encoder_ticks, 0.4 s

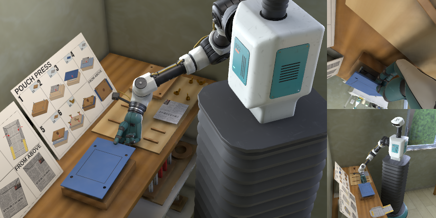R joints -19 38 97 100 -45 104, 377 -268 851, 67 73 14, 5 15 -99, 0, tips 14 39 123, 24 52 125, 4 53 125, -10 43 56, -22 42 51. Torso joints 442. Base. Camera 603 937 2001, -24 -73 -63, -94 33 -1
1832,2484,3147,3183,1536,3228,0,14,39,123,24,52,125,4,53,125,-10,43,56,-22,42,51,442,0,0,2048

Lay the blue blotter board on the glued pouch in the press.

1835,2480,3139,3186,1533,3220,0,19,75,103,20,38,119,5,42,120,-10,43,55,-22,42,51,442,0,0,2048
